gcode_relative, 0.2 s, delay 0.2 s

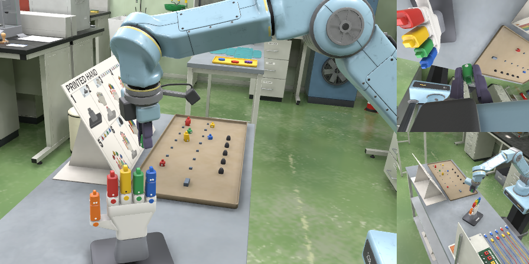R 670 37 1129, -3 -14 -99, 62 -78 9, 17. Base. Camera 468 714 1430, 14 -92 -37, -98 -17 7

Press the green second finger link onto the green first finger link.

G91 G1 X-2.6 Y23.0 Z2.9 A0.0 B-0.2 C-2.9 S0.2
